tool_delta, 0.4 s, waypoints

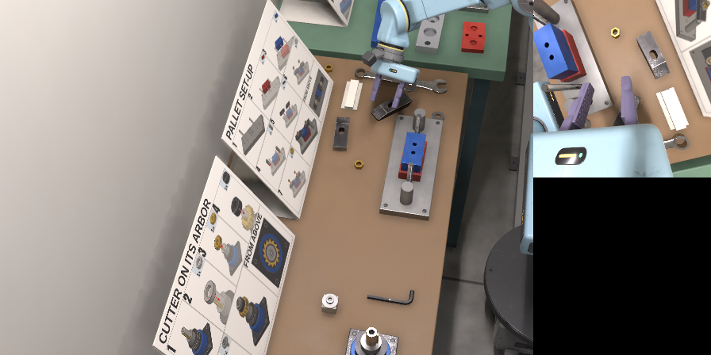R 148 1510 1315, -31 71 -63, -90 0 44, 42. Base. Camera 1617, -6 81 59, 100 7 0

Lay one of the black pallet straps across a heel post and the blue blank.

R498586578523486473500 B500500500
